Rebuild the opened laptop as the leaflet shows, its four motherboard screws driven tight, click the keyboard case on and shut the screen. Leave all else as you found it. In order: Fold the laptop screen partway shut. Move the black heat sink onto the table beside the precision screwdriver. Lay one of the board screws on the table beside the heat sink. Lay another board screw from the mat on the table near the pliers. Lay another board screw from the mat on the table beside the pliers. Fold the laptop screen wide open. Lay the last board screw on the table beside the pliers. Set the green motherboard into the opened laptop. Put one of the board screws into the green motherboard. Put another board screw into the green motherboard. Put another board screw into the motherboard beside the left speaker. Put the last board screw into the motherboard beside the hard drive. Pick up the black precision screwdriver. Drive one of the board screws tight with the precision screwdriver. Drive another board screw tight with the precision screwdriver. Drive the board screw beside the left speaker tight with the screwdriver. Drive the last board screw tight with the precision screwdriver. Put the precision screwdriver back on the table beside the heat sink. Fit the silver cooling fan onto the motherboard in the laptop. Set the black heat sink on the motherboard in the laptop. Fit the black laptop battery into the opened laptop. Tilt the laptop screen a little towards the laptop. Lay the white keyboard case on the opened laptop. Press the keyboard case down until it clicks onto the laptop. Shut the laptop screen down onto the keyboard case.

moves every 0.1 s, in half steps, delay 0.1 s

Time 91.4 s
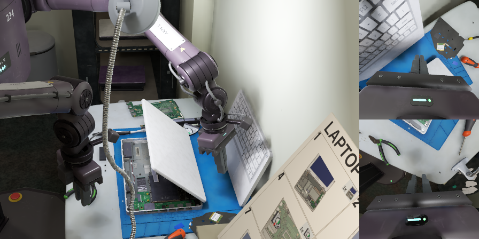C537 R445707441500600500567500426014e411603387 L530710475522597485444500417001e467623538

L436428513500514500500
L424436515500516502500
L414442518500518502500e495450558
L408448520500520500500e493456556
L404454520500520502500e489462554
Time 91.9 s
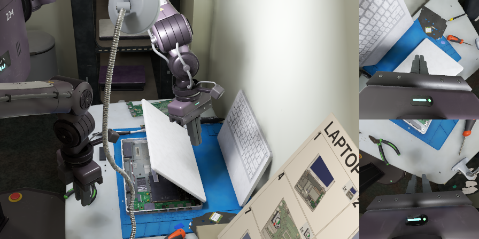C537 R445707441500600500567501426014e411602387 L510690479520596482432500426001e467608556

L404464520500520502500e487470544
L400470518500522502500e487476540
L398480520500522502500e489482536
L398492520500522502500e491488530
L398504520500522502500e494496522
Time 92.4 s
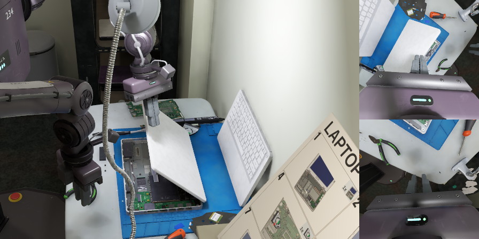C537 R445707441500600500567500426014e411602387 L480681484515596478418500443001e463600572

L410522518500520502500e498504512
L424540516500516500500
L438564513500514502500
L452582511500510502500
L464596507500508500500e516544480
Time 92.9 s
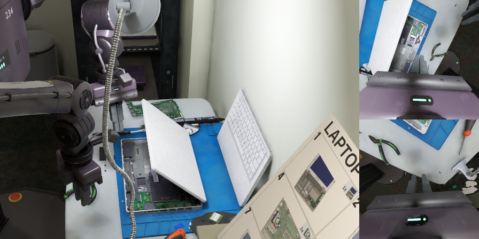C537 R445707441500600500567500426014e411602387 L461692487512597476410500456001e464603574

L472604507500506500500e515548472
L476604508500506500500e514554478
L478600506e512558476
L480586506500504500500e508550478
L484568506e504538484
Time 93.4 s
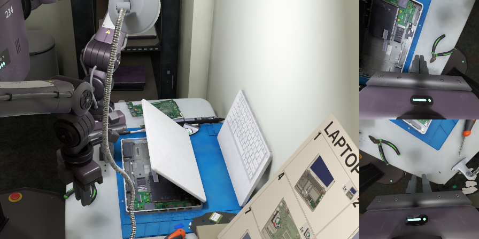C537 R445707441500600500567500426014e411602387 L454720488510597476408500460001e468618569

L488546504e502526488
L492528504498502500500e502514494
Re494496496 L496512502
L500502502500500500500
L500502502
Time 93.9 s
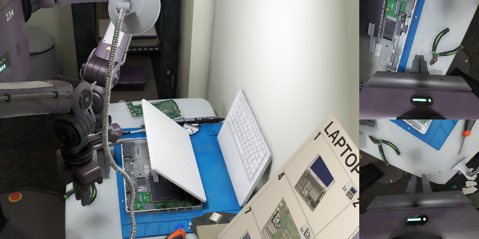C537 R445707441500600500567500426014e411602387 L452728489510597476408500462001e468625567

hold
hold
hold
L500506502
L500514502
L500520502
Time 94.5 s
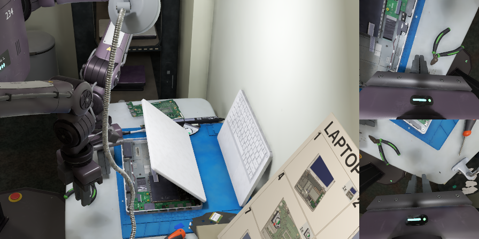C537 R445707441500600500567500426014e411602388 L452729489510597476408500462001e469625566

L500522500
L500516500
L498510502
hold
hold
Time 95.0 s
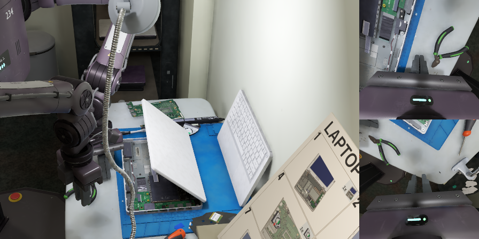C537 R445707441500600500567500426014e411602388 L452733489510597476408500462001e469628566

L498502502500500500513
hold
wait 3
L500500502
hold
hold
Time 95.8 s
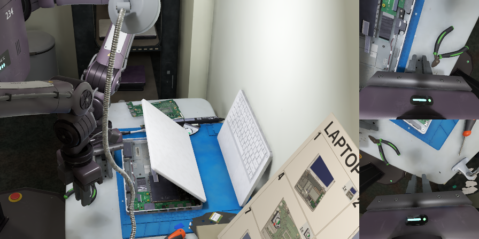C537 R445707441500600500567500426014e411602388 L452733489510597476408500462013e469628566

hold
R506506508500500498486 L500496502
R516512518500502494500 L500488502
R529520531498506492500 L500476502
R541530543498510490500 L500466502500500500497
R555538555500512486500 L504460504502502498500
